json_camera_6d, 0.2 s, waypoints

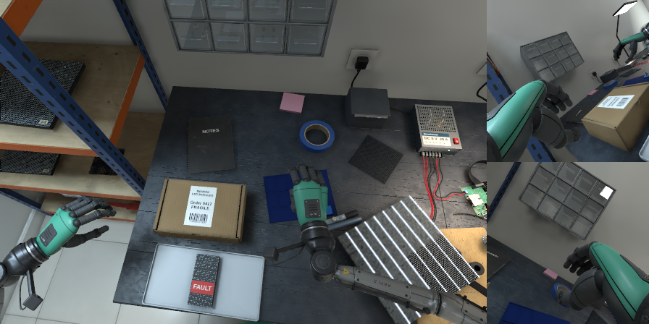R 125 51 746, -9 -31 95, -2 -95 -31, 40, tips 15 19 124, 21 74 125, 4 74 125, -13 74 122, -27 77 109. L -334 143 724, 60 -9 79, -43 80 41, 40, tips 15 -19 124, 21 -75 126, 4 -74 125, -13 -75 122, -28 -77 109. Base. Camera 862, -5 -45 -89
{"right": {"position": [0.125, 0.051, 0.746], "rotation": [-0.996, 0.043, -0.081, -0.016, -0.951, -0.309], "gripper": 0.040, "thumb": [0.015, 0.019, 0.124], "index": [0.021, 0.074, 0.125], "middle": [0.004, 0.074, 0.125], "ring": [-0.013, 0.074, 0.122], "little": [-0.027, 0.077, 0.109]}, "left": {"position": [-0.334, 0.143, 0.724], "rotation": [0.672, 0.589, -0.448, -0.428, 0.803, 0.415], "gripper": 0.040, "thumb": [0.015, -0.019, 0.124], "index": [0.021, -0.075, 0.126], "middle": [0.004, -0.074, 0.125], "ring": [-0.013, -0.075, 0.122], "little": [-0.028, -0.077, 0.109]}, "base": [0.000, 0.000, 0.000]}

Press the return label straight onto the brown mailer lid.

{"right": {"position": [0.124, 0.051, 0.746], "rotation": [-0.997, 0.037, -0.069, -0.014, -0.950, -0.313], "gripper": 0.040, "thumb": [0.015, 0.019, 0.124], "index": [0.021, 0.075, 0.125], "middle": [0.004, 0.075, 0.125], "ring": [-0.013, 0.075, 0.122], "little": [-0.027, 0.077, 0.109]}, "left": {"position": [-0.333, 0.142, 0.725], "rotation": [0.672, 0.590, -0.448, -0.428, 0.803, 0.415], "gripper": 0.040, "thumb": [0.015, -0.019, 0.124], "index": [0.022, -0.074, 0.125], "middle": [0.004, -0.074, 0.125], "ring": [-0.013, -0.075, 0.122], "little": [-0.028, -0.077, 0.109]}, "base": [0.000, 0.000, 0.000]}
